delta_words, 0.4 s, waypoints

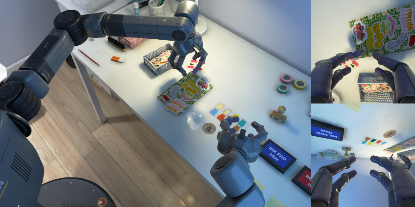R 218 795 490, 33 51 79, -92 0 39, 38, tips 22 -28 176, 22 29 176, -22 28 176, -22 -28 176. L 72 874 862, 5 100 7, -88 7 -48, 52, tips 22 36 179, 22 -35 176, -22 -43 171, -22 43 171. Camera 934, -6 79 61, 100 8 0

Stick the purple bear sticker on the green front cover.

R close 1t500500500i500500500m500501500r500500500 L right 0 close 38t500477498i500515501m500500500r500500500
